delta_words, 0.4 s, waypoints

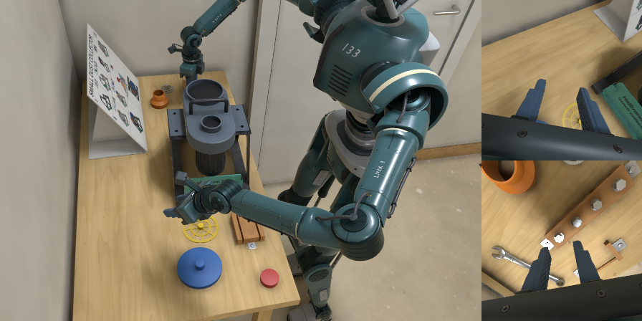R -118 1005 1346, 0 100 0, 30 0 95, 32. L -109 898 701, -61 69 39, 53 0 85, 45. Base. Camera 1084, 5 72 70, 100 -6 0

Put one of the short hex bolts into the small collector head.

R left 3 down 45 near 4 tipaway 0 L right 0 B500500500
